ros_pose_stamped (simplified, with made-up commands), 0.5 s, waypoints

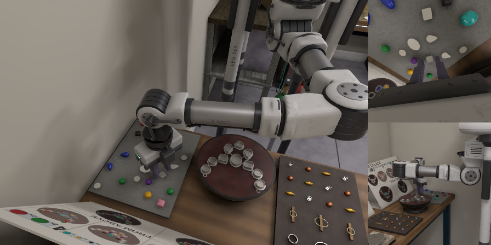R 661 -247 36, 0 0 -100, -85 53 0, 28. Camera 994 -75 590, -67 -22 -71, -32 95 1
pose: {position: {x: 0.6609, y: -0.2471, z: 0.0358}, orientation: {x: 0.483, y: -0.876, z: 0.000, w: 0.000}}
gripper: {position: 0.0281}

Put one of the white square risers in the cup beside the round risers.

pose: {position: {x: 0.6609, y: -0.2472, z: 0.0235}, orientation: {x: 0.487, y: -0.873, z: 0.001, w: 0.000}}
